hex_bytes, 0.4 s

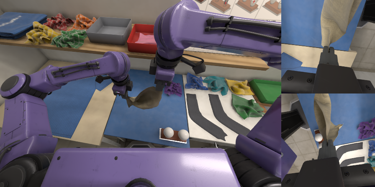R 75 303 224, 0 100 0, 20 0 98, 2. L -83 423 255, 0 100 0, -20 -1 -98, 2. Base. Head 0 57. Camera 696, 0 84 54, 100 0 0

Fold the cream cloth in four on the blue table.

7FB8137CA800800800F8182B7EA8087FB7FA8008FD800800800800800
